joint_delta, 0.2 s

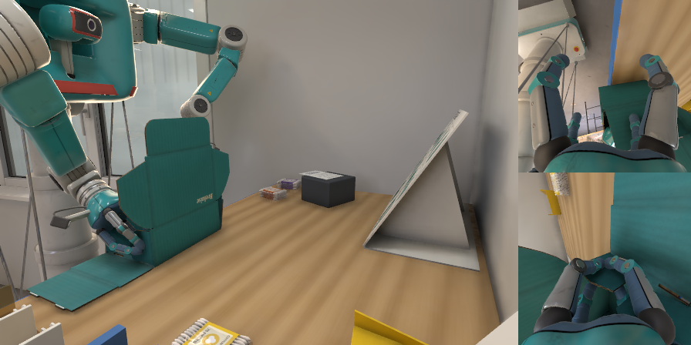R joints 61 12 -128 97 6 -94 14, 363 -132 818, 81 -12 -57, -29 77 -57, 2, tips 0 -8 122, 8 0 123, 0 7 122, -7 0 123. L joints 73 46 -122 119 25 -33 -23, 306 158 861, 14 -34 -93, 84 54 -7, 119, tips 0 66 123, 67 0 123, 0 -66 123, -71 0 123. Torso joints 592. Base. Camera 747 -558 1057, -33 92 -20, 94 33 -2

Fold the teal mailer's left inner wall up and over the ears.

R483485490469492486503498t500514491i477500484m500477484r522500484 L587456439468596581442488t500493500i491500500m500508500r512500500 B500500500
